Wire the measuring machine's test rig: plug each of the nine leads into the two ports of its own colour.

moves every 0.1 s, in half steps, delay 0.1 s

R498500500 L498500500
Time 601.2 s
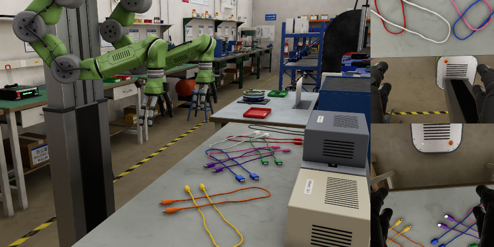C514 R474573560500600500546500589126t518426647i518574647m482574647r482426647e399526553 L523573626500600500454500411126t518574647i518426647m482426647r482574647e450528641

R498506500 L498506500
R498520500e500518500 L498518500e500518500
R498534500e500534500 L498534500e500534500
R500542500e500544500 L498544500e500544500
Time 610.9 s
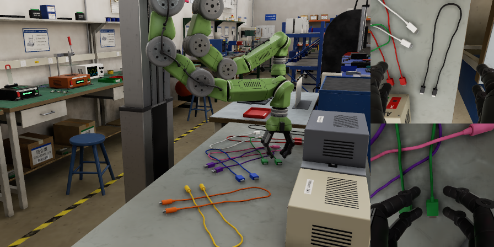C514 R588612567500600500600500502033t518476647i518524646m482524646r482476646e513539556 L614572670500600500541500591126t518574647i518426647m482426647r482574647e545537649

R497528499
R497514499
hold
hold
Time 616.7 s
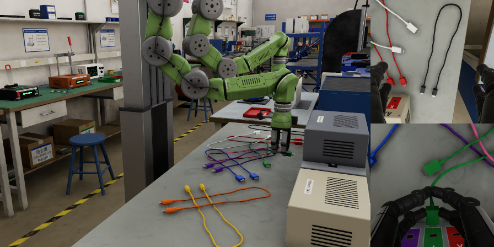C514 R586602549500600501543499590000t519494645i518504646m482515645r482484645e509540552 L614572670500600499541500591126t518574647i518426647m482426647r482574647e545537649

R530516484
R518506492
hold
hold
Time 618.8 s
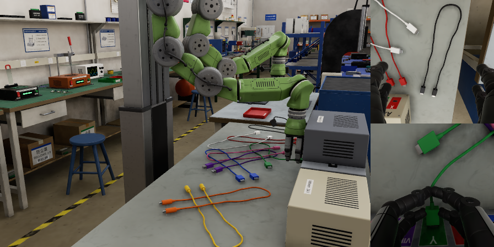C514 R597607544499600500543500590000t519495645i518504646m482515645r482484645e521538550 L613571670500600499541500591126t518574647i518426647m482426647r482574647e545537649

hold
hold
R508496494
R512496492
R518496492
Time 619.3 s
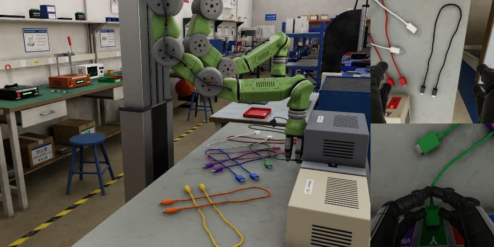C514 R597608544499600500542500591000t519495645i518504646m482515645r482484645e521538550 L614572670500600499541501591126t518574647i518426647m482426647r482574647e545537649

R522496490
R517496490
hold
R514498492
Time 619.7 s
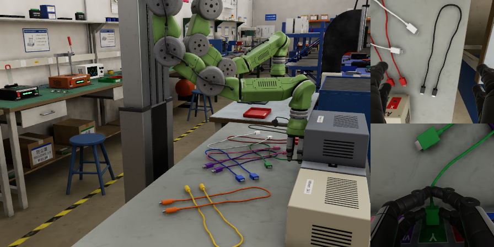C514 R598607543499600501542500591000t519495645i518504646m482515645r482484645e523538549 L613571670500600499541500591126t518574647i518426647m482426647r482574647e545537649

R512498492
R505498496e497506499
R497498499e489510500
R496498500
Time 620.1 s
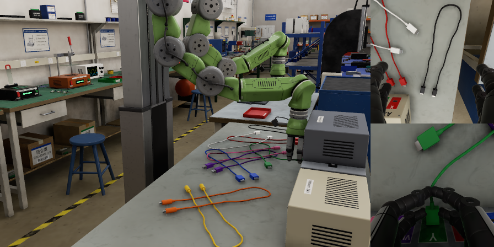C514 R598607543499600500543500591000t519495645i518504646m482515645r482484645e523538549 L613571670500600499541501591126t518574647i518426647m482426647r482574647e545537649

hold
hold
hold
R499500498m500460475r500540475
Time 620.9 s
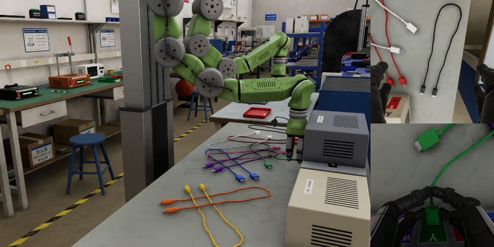C514 R598607544500600500543500590000t519494645i518505646m482516645r482484645e522539549 L614572670500600499541500591126t518574647i518426647m482426647r482574647e545537649

R499496498t499484502i500520502m500506501r500494501
R494478501t500494501i500510502m500505501r500495501
R491454504i500502500m500502500r500498500
R490430507500498500500i500499500m500499500
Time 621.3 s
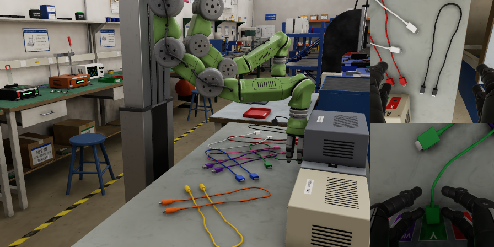C514 R598606543500600500543500590030t518477647i518523646m482522647r482478647e521539550 L614572670500600500541500591126t518574647i518426647m482426647r482574647e545537649

R492420512500494500500t500501500i500498500m500499500r500501500
R496446530500480500500
R502482548501468502500
R504504557501462502500
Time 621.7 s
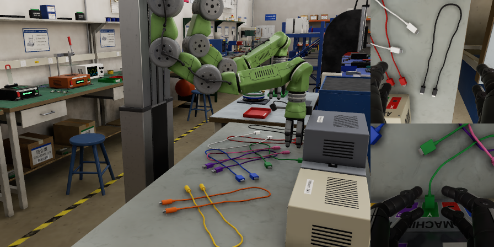C514 R597593545501600500540500592028t519478647i518522646m482521647r482478646e520536551 L614572670500600499541500591126t518574647i518426647m482426647r482574647e545537649

R505508559500462500500
R502510558500462500500
R502510558500462500500
R502508558502462499500
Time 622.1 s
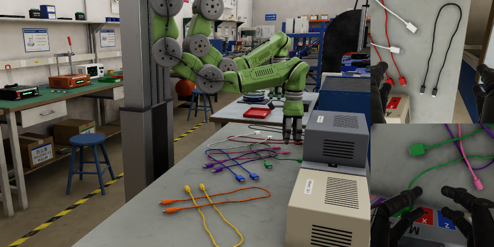C514 R598594559500600500511500599027t519479647i518521647m482522647r482478647e521536554 L614572670500600500541500591126t518574647i518426647m482426647r482574647e545537649

R499510557502462499500
R501508556502462499500
R501510556500462500500
R504508557500462500500
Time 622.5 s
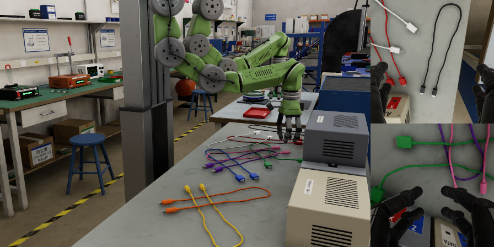C514 R599596571500600500483500599027t519479647i518521647m482522647r482479647e523536558 L614572670500600500541500591126t518574647i518426647m482426647r482574647e545537649

R503508556501464497500
R502506548501470497500
R498506534500478500500
R499500518
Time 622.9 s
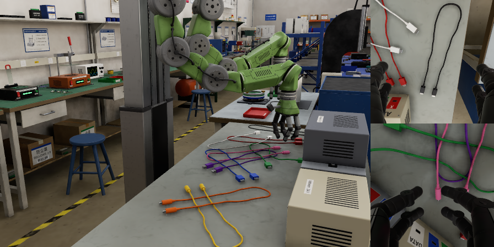C514 R600598582500600500459500591027t519479647i518521647m482522647r482479647e525536563 L614572670500600500541500591126t518574647i518426647m482426647r482574647e545537649

hold
R497498499502500499500
hold
hold
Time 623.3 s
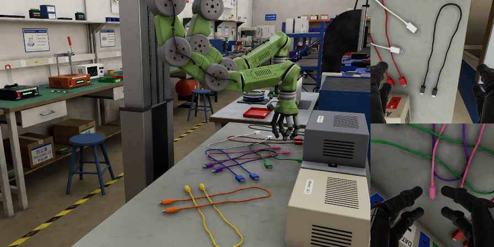C514 R600598585500600500455500589027t519479647i518521647m482522647r482479647e525536564 L614572670500600500541500591126t518574647i518426647m482426647r482574647e545537649

R494518496500502500500t500501500i500499500m500499500r500501500
R489540494498504501500
R483556492498504501500
R484558494500504500500
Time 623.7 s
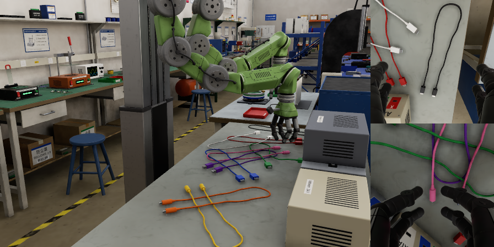C514 R599602584499600500456500590025t519479647i518521646m482521647r482479647e525537563 L614572670500600499541501591126t518574647i518426647m482426647r482574647e545537649

R488554497500504500500
R493542499500502500500
R496532500
R497528497
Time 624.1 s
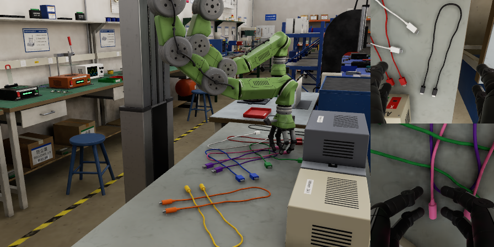C514 R597613583499600499458500591025t519480647i518520646m482521647r482479647e524539563 L614572670500600500541500591126t518574647i518426647m482426647r482574647e545537649

R499516498
hold
hold
hold
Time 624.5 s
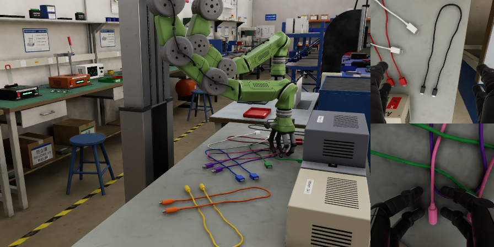C514 R597616583499600500458500591025t519480647i518520646m482520646r482480646e525540563 L613571670500600499541500591126t518574647i518426647m482426647r482574647e545537649

Rt500505500i500496500m500496500r500504500
hold
hold
Rt500505500i500496500m500496500r500504500
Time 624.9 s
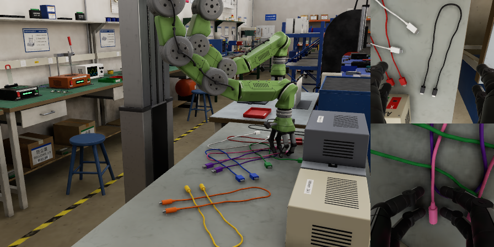C514 R598616583499600499458500591020t519482647i518518646m482518646r482482646e525540563 L614572670500600499541500591126t518574647i518426647m482426647r482574647e545537649

Rt500505500i500496501m500497501r500504501
Rm500497501
Rt500505500i500496500m500496500r500504500
Rt500505500i500495500m500496500r500505500
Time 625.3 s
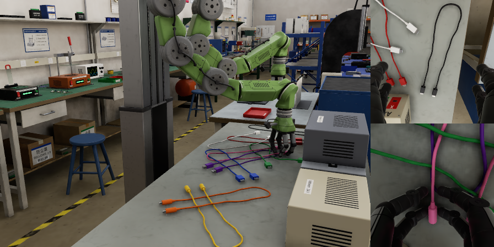C514 R598616583499600499458500591012t519487647i518515647m482515646r482486646e525539563 L614572670500600499541500591126t518574647i518426647m482426647r482574647e545537649

R492512497t500505500i500495500m500495500r500501500
Rt500505500i500495500m500501500
Rt500505500i500495500
Rt500505500i500495500m500501500
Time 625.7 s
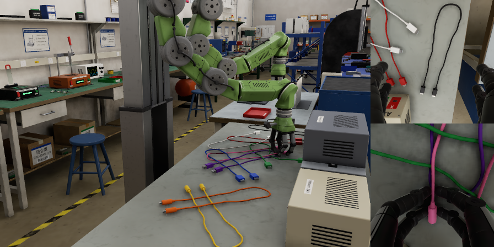C514 R598616584500600500458500591003t519492647i518511647m482513647r482486647e525540563 L614572670500600499541500591126t518574647i518426647m482426647r482574647e545537649

Rt500506500i500494500
Rt500506499
Rt500508496i500489495m500491497r500509497
Rt500520488i500471484m500473487r500527487
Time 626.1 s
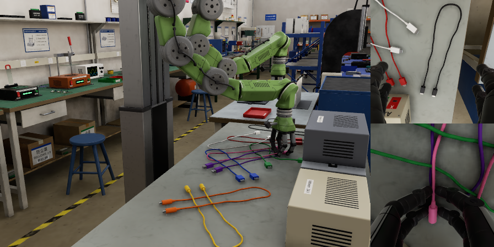C514 R598615583499600499458500591001t519494648i518511648m482515647r482486647e525539563 L614572670500600499541500591126t518574647i518426647m482426647r482574647e545537649

Rt500530480i500458471m500460475r500539475
Rt500533477i500455466m500458470r500542470
Rt500532478i500456468
Rm500459471r500540471
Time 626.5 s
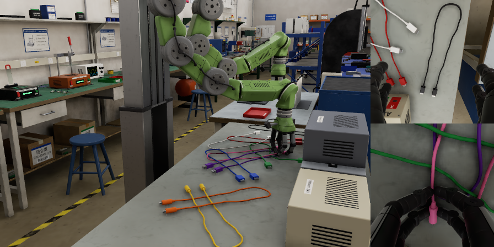C514 R598616584499600499458500591000t519498646i518508646m482512646r482490646e525539563 L614572670500600499541501591126t518574647i518426647m482426647r482574647e545537649

R492500497m500459472
R492482497
R495458498
R497438499501500497500
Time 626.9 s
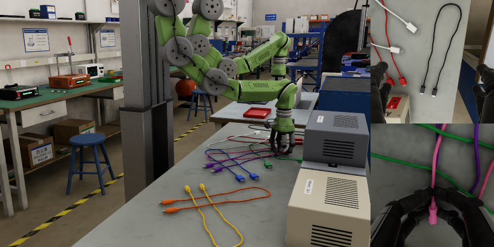C514 R597615583499600499458500591000t519498646i518508646m482512646r482490646e524540563 L614572670500600499541500591126t518574647i518426647m482426647r482574647e545537649

R496440500
R496450500
R498466501500500500500
R499484498
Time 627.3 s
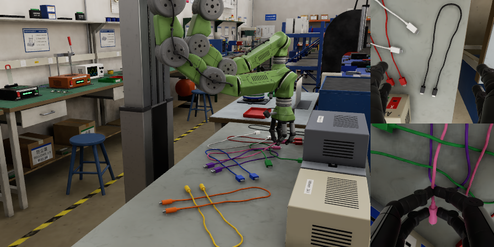C514 R597604583500600500458500591000t519498646i518508646m482512646r482490646e522538563 L614572670500600499541500591126t518574647i518426647m482426647r482574647e545537649

hold
hold
hold
hold
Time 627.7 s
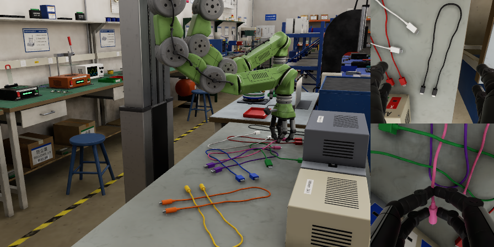C514 R597602583500600500458500591000t519498646i518508646m482512646r482490646e522538563 L614572670500600499541501591126t518574647i518426647m482426647r482574647e545537649

hold
Rt500514491i500475486
Rt500485500i500509500
Rt500482502i500512502
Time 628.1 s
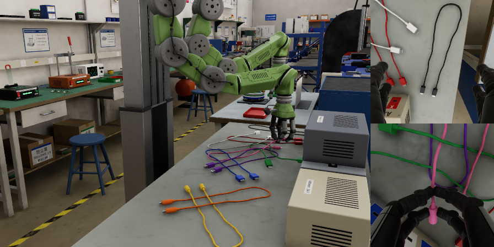C514 R597602583500600500458500591000t519498646i518508646m482512646r482490646e522538563 L614572670500600499541500591126t518574647i518426647m482426647r482574647e545537649

Rt500479503
Rt500476503i500515503
Rt500477501i500514502
Rt500478499i500513501
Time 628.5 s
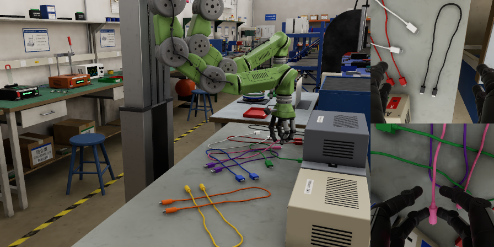C514 R597602583500600500458500591024t519479648i518518647m482512646r482490646e522538563 L614572670500600499541500591126t518574647i518426647m482426647r482574647e545537649

Rt500484498i500513500
hold
hold
hold
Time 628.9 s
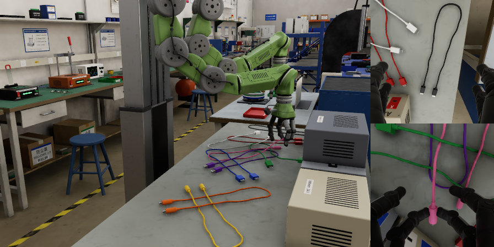C514 R597602583500600500458500591067t519452647i518535649m482512646r482490646e522538563 L614572670500600499541500591126t518574647i518426647m482426647r482574647e545537649

hold
R511490506
R523482512
R533476516
R536476517
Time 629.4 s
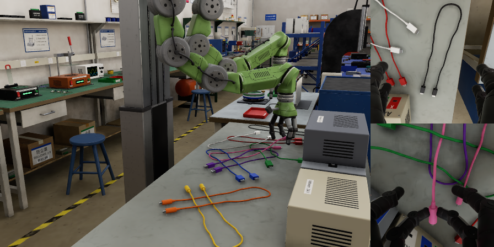C514 R599600584500600500458500591071t519451647i518537648m482512646r482490646e525536564 L614572670500600500541500591126t518574647i518426647m482426647r482574647e545537649

R533476516
R525480511
R511488506
R503494501
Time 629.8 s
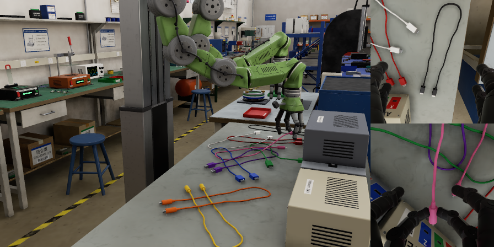C514 R606596588500600500458500591071t519451647i518537648m482512646r482490646e532532566 L614572670500600499541500591126t518574647i518426647m482426647r482574647e545537649

hold
hold
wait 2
Rt500503500i500506498
Rt500523500i500485499
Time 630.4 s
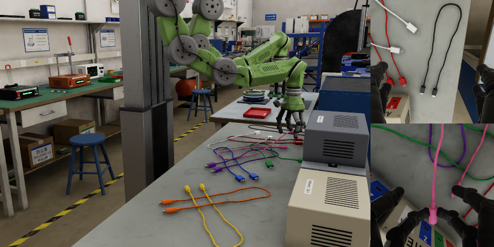C514 R607596588500600500458500591071t519451647i518537648m482512646r482490646e533531566 L614572670500600499541501591126t518574647i518426647m482426647r482574647e545537649

Rt500523501i500486499
Rt500522501i500487500
Rt500518499i500487499
Ri500488499
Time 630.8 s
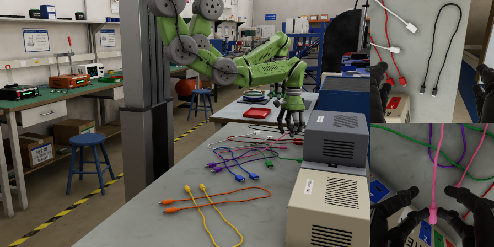C514 R607596588500600500458500591034t519475648i518526648m482512646r482490646e533531566 L614572670500600499541500591126t518574647i518426647m482426647r482574647e545537649

hold
hold
hold
hold
hold
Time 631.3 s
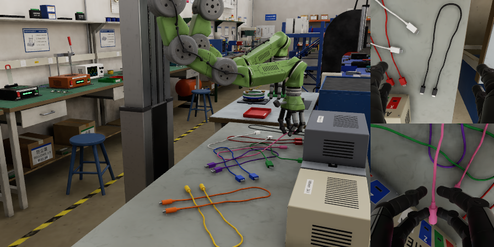C514 R607596588500600500458500591013t519486646i518514647m482512646r482490646e533531566 L614572670500600499541500591126t518574647i518426647m482426647r482574647e545537649

R485500476502508499500e484516488
R472500451502518499500e467526475
R456500427500528500500e451528465
R448500414499534498500e443526462
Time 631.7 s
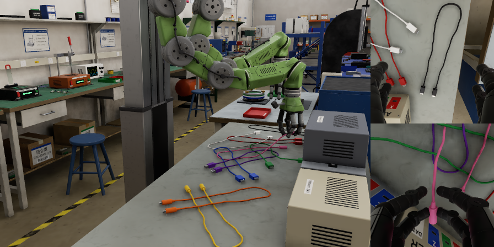C514 R604596582500600500466500594013t519486646i518514646m482512646r482490646e529534564 L614572670500600499541501591126t518574647i518426647m482426647r482574647e545537649

R445502406499536498500e439526462
R445502406500536500500
R447500407500536500500
R447502407500536500500
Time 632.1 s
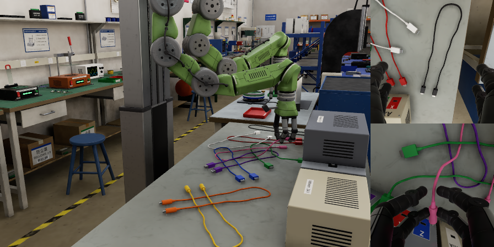C514 R593596563502600501491500600013t519486646i518514646m482512646r482490646e517539556 L614572670500600499541501591126t518574647i518426647m482426647r482574647e545537649

R447502407500536500500
R447502407498536501500
R445500406497536499500
R447502407497534499500
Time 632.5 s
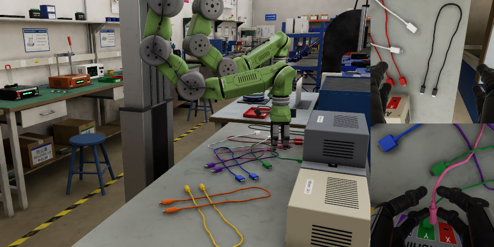C514 R583596544502600500517499599013t519486646i518514646m482512646r482490646e506541551 L614572670500600499541501591126t518574647i518426647m482426647r482574647e545537649

R461512412499532498500
R476526423498528501500
R501542445498516501500
R525548467
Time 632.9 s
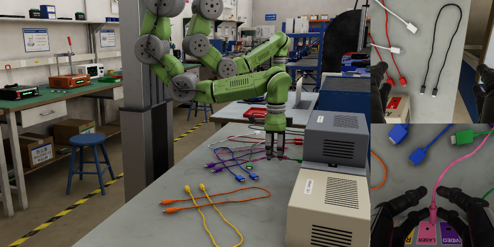C514 R576600526503600499537499593013t519486646i518514646m482512646r482490646e500543549 L614572670500600499541500591126t518574647i518426647m482426647r482574647e545537649

R535540480
R531524486
R518510492499500498500
hold
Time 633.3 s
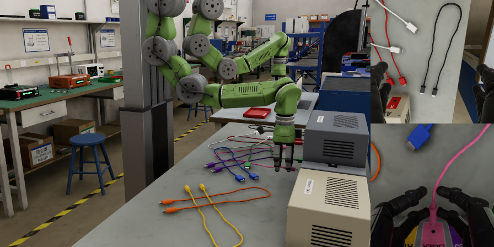C514 R583607522503600499538500593013t519486646i518514646m482512646r482490646e506543546 L614572670500600500541500591126t518574647i518426647m482426647r482574647e545537649

R498498501
hold
hold
hold
